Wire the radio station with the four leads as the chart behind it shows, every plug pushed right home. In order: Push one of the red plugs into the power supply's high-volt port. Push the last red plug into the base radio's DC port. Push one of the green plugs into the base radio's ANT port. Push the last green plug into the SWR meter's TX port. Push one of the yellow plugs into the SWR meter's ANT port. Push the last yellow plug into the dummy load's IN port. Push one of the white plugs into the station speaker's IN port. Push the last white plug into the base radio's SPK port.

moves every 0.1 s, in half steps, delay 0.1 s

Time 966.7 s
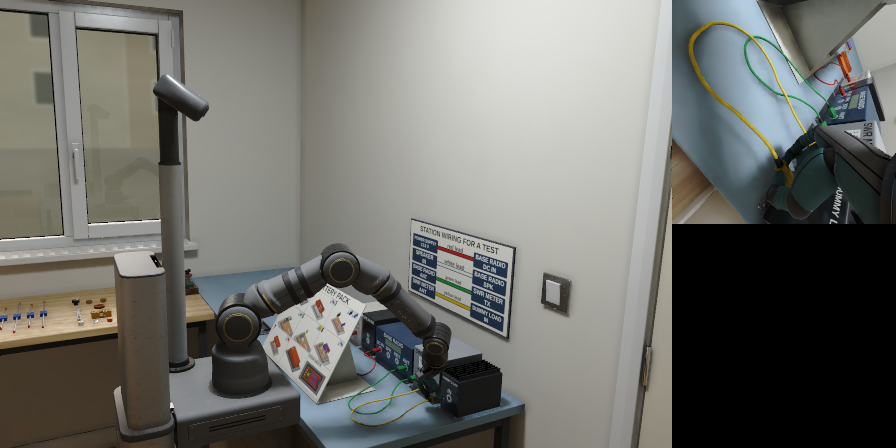C510 R570680588536593490459526587004t515527590i515550591m506537553e504580562

hold
R502502500500498498500
hold
hold
R500498500
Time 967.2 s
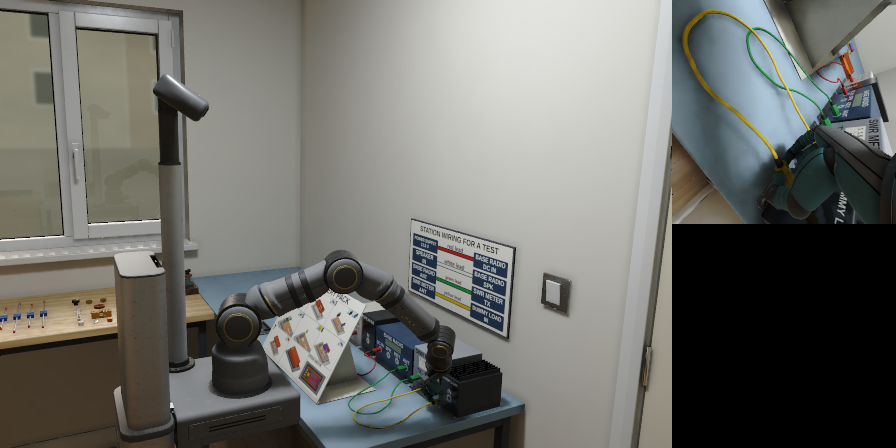C510 R572682589537592490457526586004t515527590i515550591m506537553e506584562

hold
hold
hold
R498498500
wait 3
R502500500502500496500
R506500502505500492500
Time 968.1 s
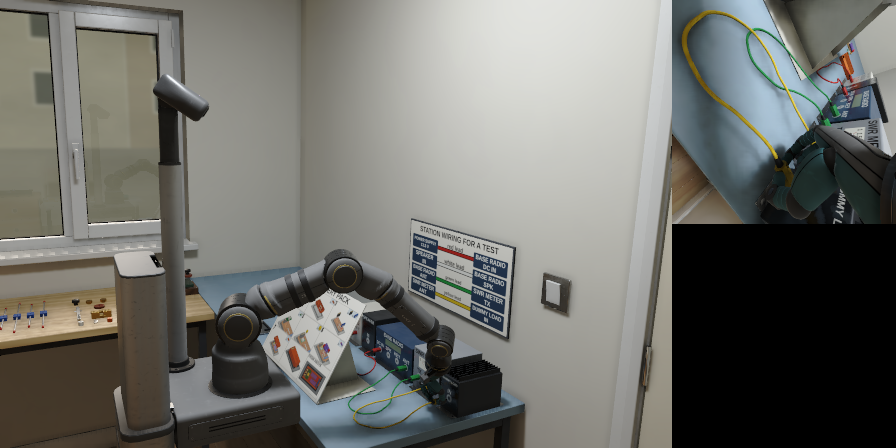C510 R571681589537592491457526586004t515527590i515550591m506537553e506584562

R510498505
R513498507
R515498507
R515500507
R512500505
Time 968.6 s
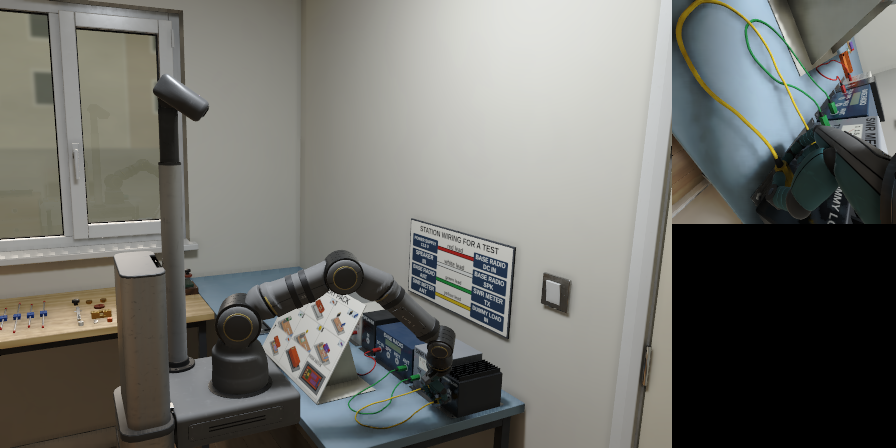C510 R574681590540591492458526587004t515527590i515550591m506537553e506584562

hold
hold
hold
hold
R510498503500496500500t500514494i503486492m500501500
R514498505500492500500t501518490i504482488
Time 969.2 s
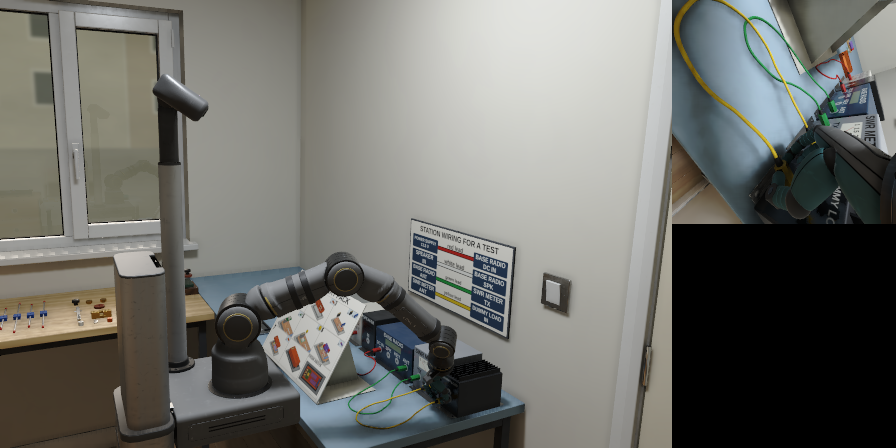C510 R574681591540591492458526587004t515527589i515550591m506537553e507585562

R518498505500488500500
R517498507500486500500t501519490i504481487
R519498508500486498500
R521498510500486498500
hold
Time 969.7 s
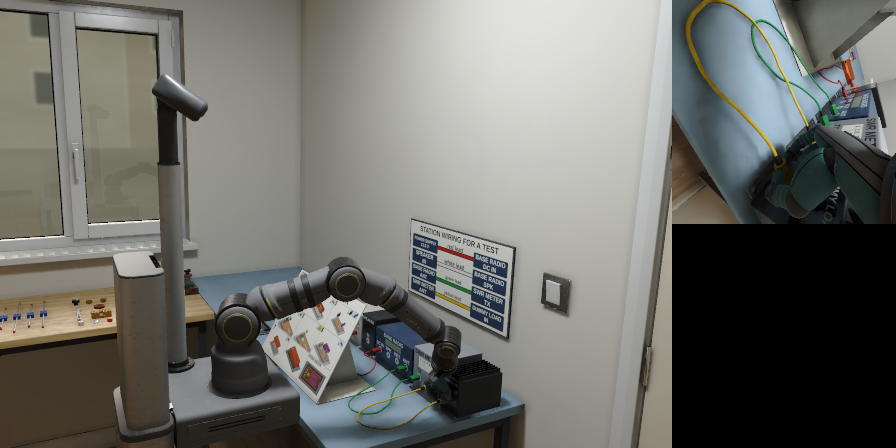C510 R576681591541591496451526583003t517528589i516549591m506538553e508588562

hold
R512498505
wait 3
R514498505
R515498507
hold
R513498507
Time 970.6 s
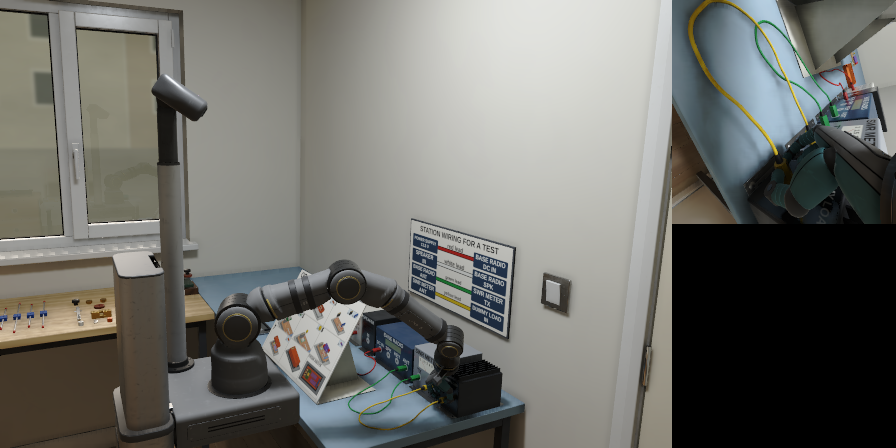C510 R577681592541591497448526581003t517528589i516549591m506538553e509590562

R504498502500508500500
R496498498500516500500t499514493i502485491
R494498496500516500500t500505498i501494498
R494500498t501500500i499500500
R496500498t501499500i500501500
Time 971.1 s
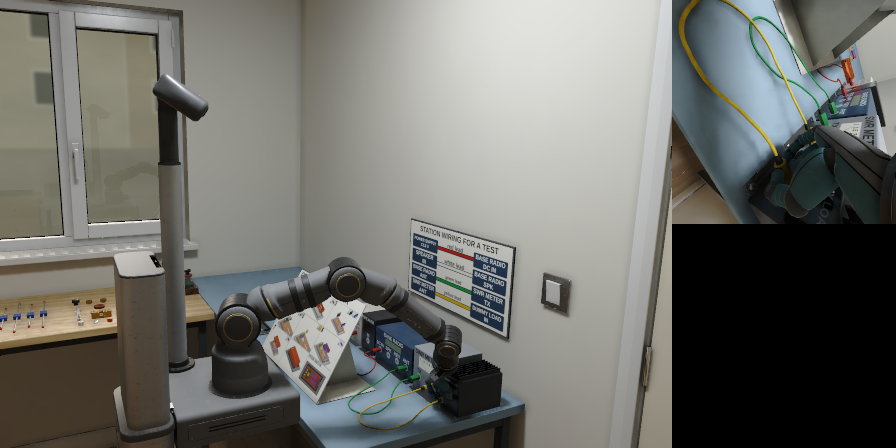C510 R577681592541591495453526584004t517527590i516550592m506538553e508588562

Rt501498499i500502499
Rt500498499i500502499
Rt499495500i499506499m500500501
Rt498493502i499506500m500499504
Rt498496501i499505500m500500505
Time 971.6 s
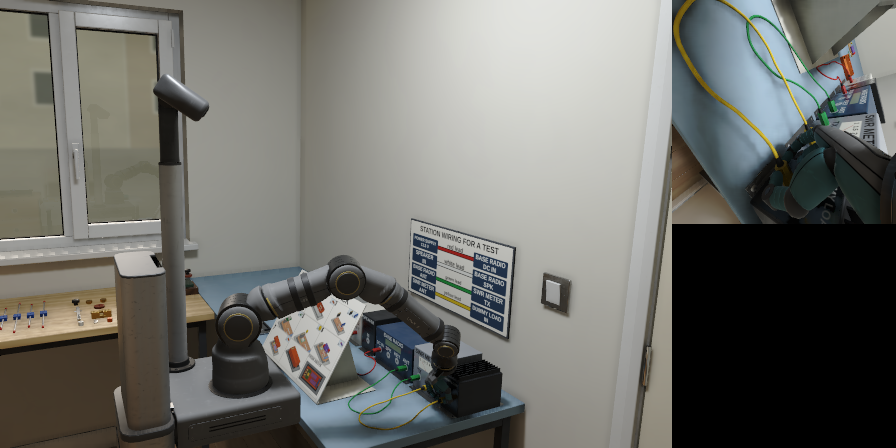C510 R576681591541591494454526585009t517524589i516553591m505538553e507587562

Rt498500501m500500505
Ri499500500m500500505
Rt499501500
Rm500499503
hold
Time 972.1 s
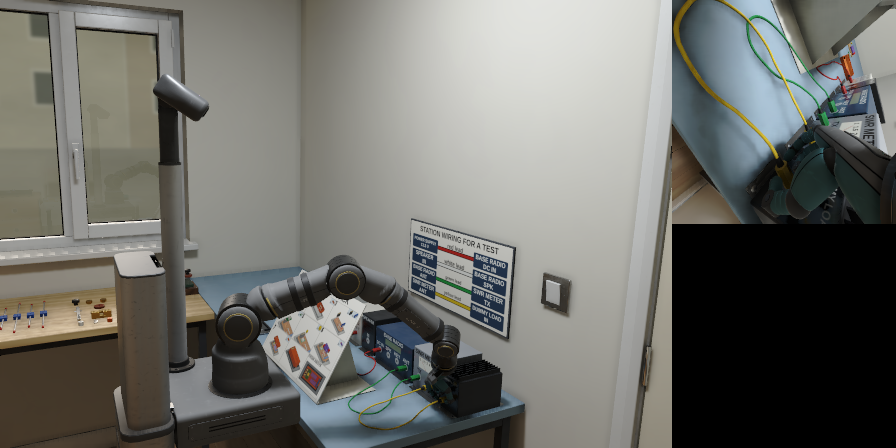C510 R576681591541591494454526585014t515521591i514558591m505537561e507587562

hold
R488468501500502500500
R478436502500504500500t500499500i500502500
R472398498498512504500
R474376494495522508500t499499500e449418514
R481364488493530513500
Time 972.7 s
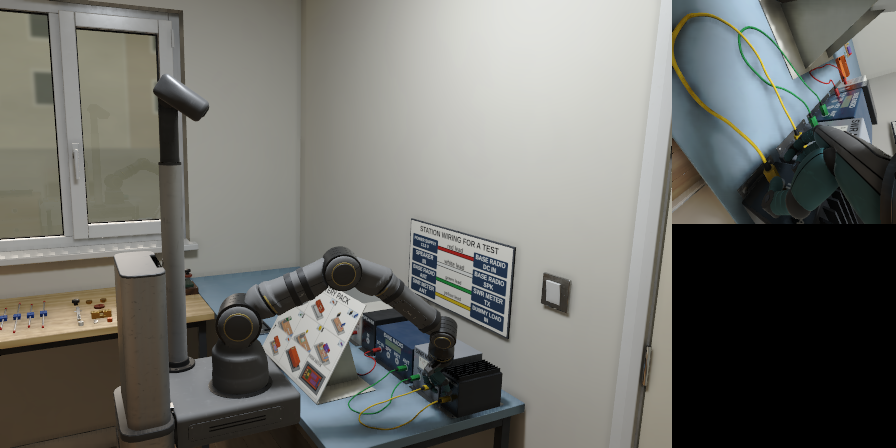C510 R574673591541591493456526586015t515520590i514559591m506536562e504580562

R485360485491534515500
R487364483491534515500
R489378483491532513500
R491414487
R494454494498514506500
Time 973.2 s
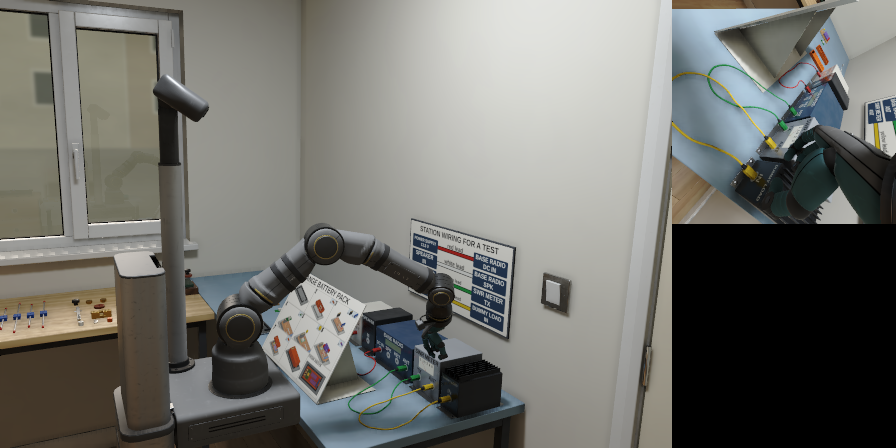C510 R570647588530594480473528592015t514520590i514560591m506536562e494567565

R498482498500506502500
hold
hold
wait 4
R502502498
hold
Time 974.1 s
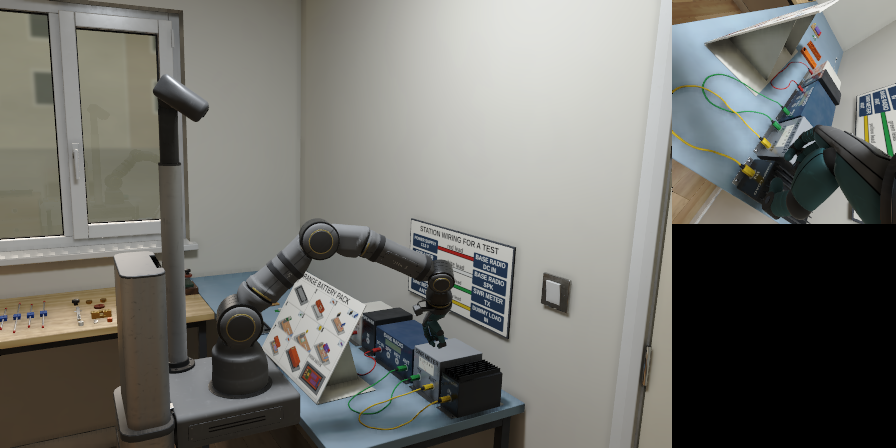C510 R569641588526594478478528593015t514520590i514560591m506536562e492565565

hold
hold
hold
B500504500
B501514501
B503529502
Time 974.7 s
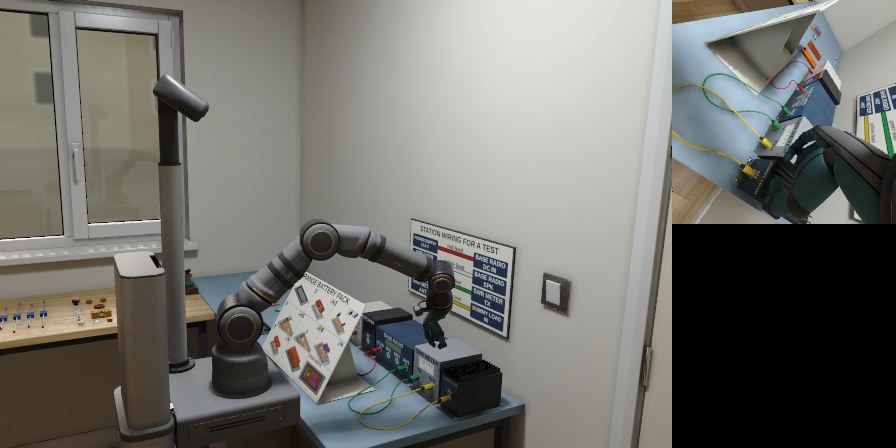C510 R570642587526594478478528593015t514520590i514560591m506536562e492566565

B504543503
B505553503
B505558503
B505557503
B505551503
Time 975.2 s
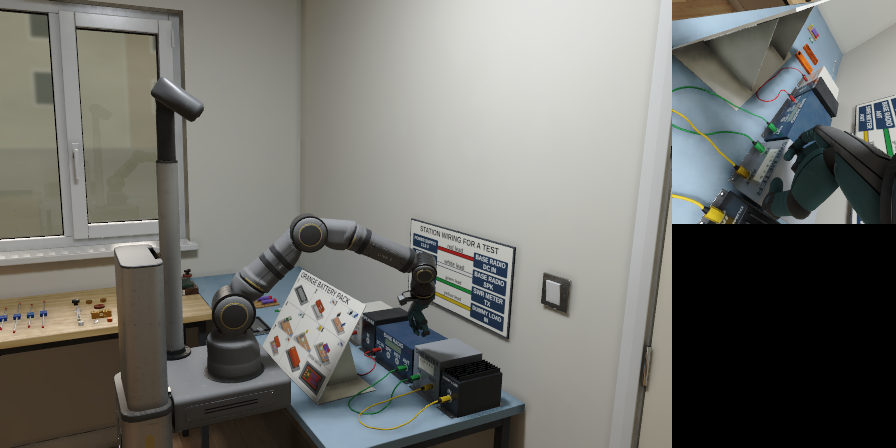C510 R561642611527594478477528593015t514520590i514560591m506536562e484566587

B504540502
B502526502
B501512501
B501508500
B503514500
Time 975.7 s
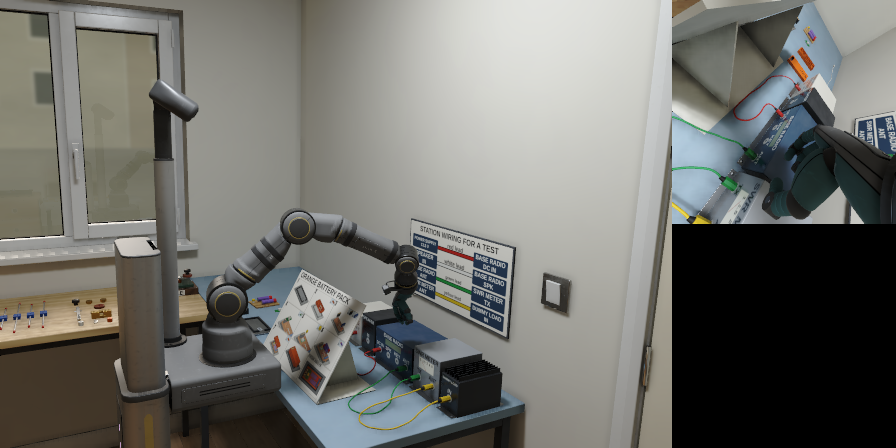C510 R554642630527594478476529593015t514520590i514560591m506536562e477566605

B505526501
B508537501
B510547501
B511554501
B511560501
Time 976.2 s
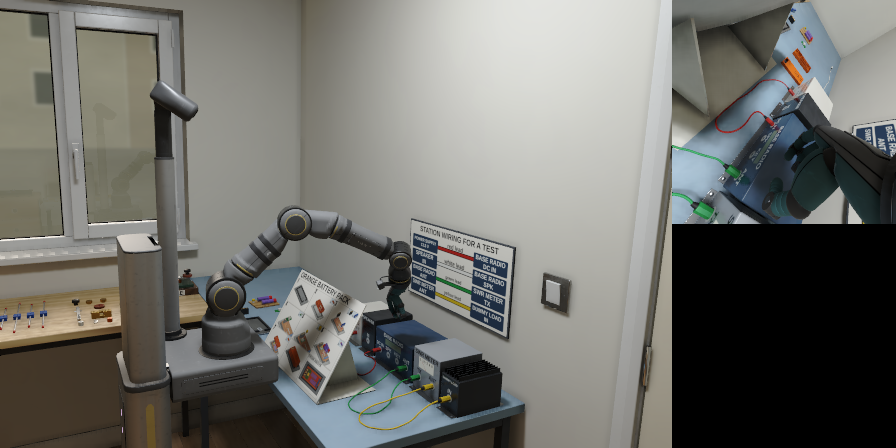C510 R550642644527594479476528593015t514520590i514560591m506536562e473566620

B512564501
B513566502
B513566502
B513564502
B512560501
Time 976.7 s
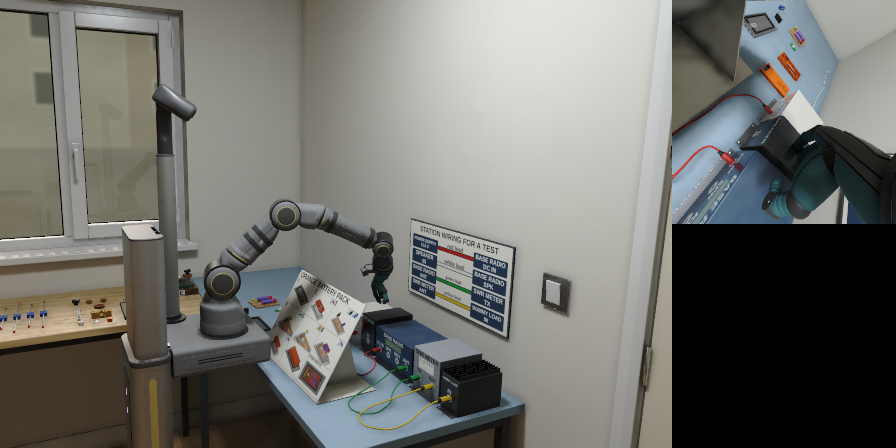C510 R541642679527594478475528593015t514520590i514560591m506536562e464566654

B511554501
B509546501
B508537501
B506527501
B503517500
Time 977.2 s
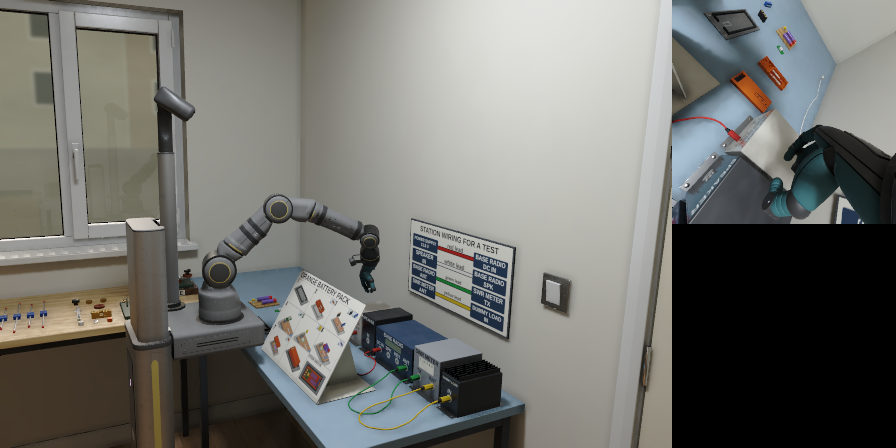C510 R533642706527594478475529593015t514520590i514560591m506536562e457566681

hold
hold
hold
hold
hold
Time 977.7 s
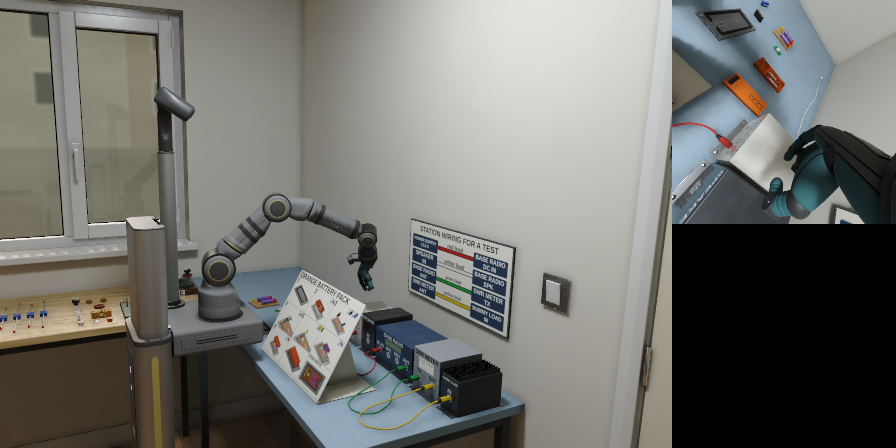C510 R532642710527594479475528593015t514520590i514560591m506536562e455566685

hold
hold
R500490502500512500500
R498482504500524500500
R498472506498536498500
R495466508498542498500
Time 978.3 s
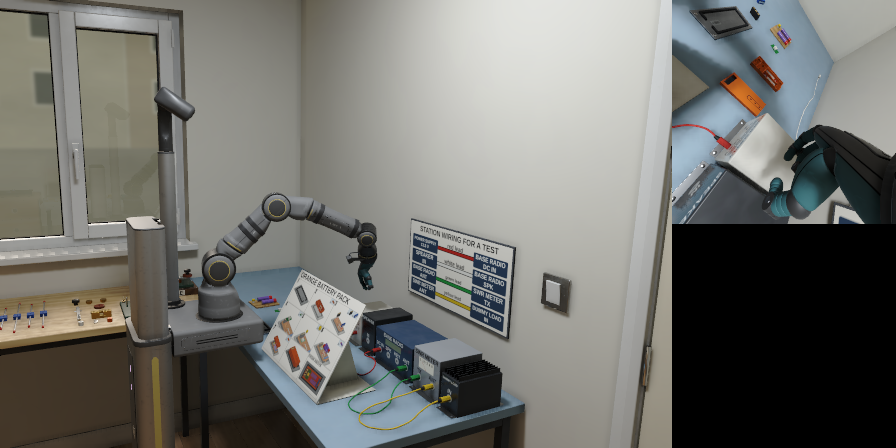C510 R532641710526594477480528594015t514520590i514560591m506536562e455565685

R497464510498546498500
R497466514500548498500
R500474522502548496500
R502482530504550494500
R507494543507548492500
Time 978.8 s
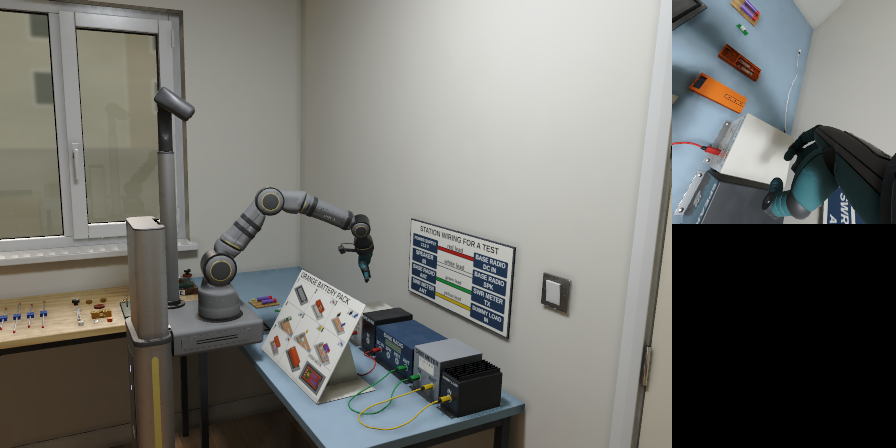C510 R531634712519593470509529595015t514520590i514560591m506536562e449561687

R510504555509548491500
R513518569513546489500
R516530581517544487500
R519542592519542485500
R520550598521540484500
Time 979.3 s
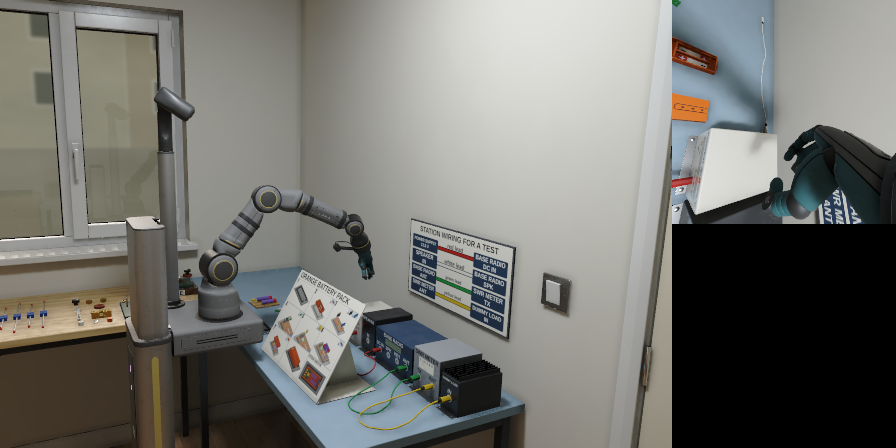C510 R533636723515594470541521589015t514520590i514560591m506536562e446560693

R522554602522540482500
R524556606524540480500
R524558608524540480500
R524562606524540480500
R528576597522538480500
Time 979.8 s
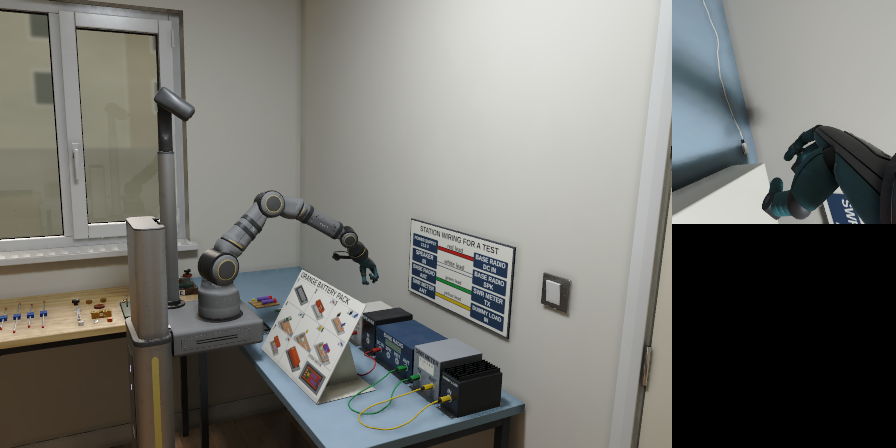C510 R537646744519596480566503575015t514520590i514560591m506536562e447567705

R536590581518538481500
R544606552513532485500
R548616522509526491500
R548616498504520494500
R543606485502516496500
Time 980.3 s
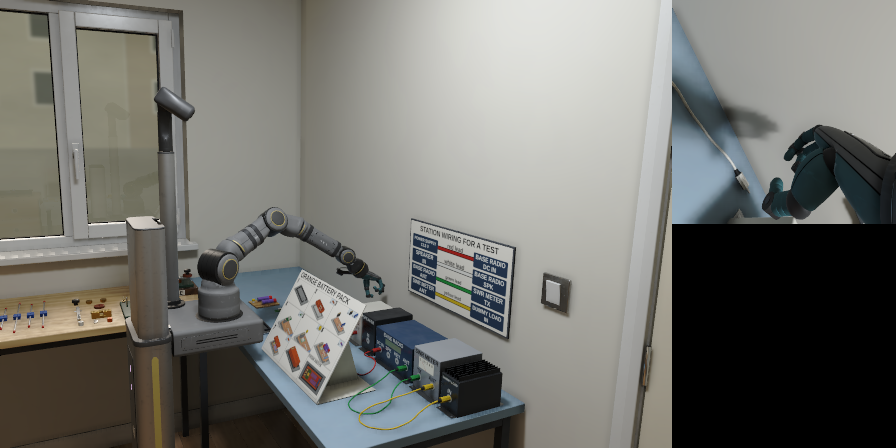C510 R545664758525596485582488556015t514520590i514560591m506536562e449586721

R529574486
hold
R506516494500502500500
hold
R500502498
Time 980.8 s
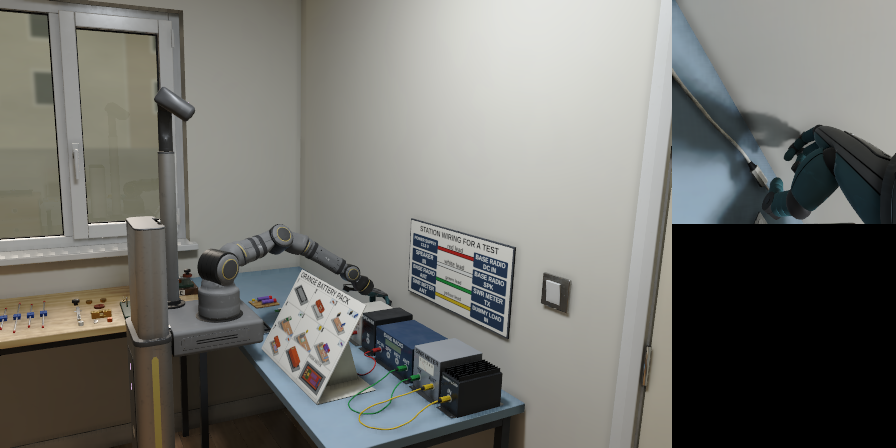C510 R550678757525595484585486550015t514520590i514560591m506536562e453600724

hold
R500502500t501503500i500498500
R506520500t500502500i500499500
R510542503500502500500t500504499i500496499m500500499
R512556505t500501500i500499500m499500500
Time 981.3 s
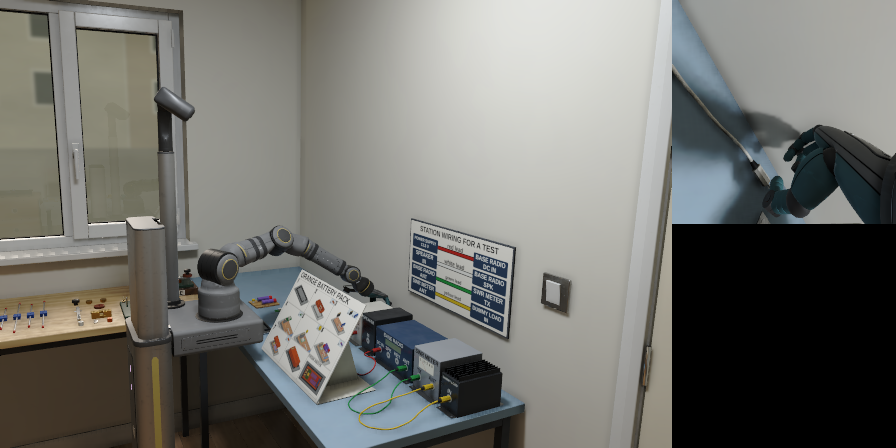C510 R551680757525596484585486550013t514522590i514558591m506536562e453601724

R508558507t500501499i500498499m500500499
R504544504t500499501i500499501m500500501
R504528502t500503500i500496501
R504514500
Rt501504500i501495500
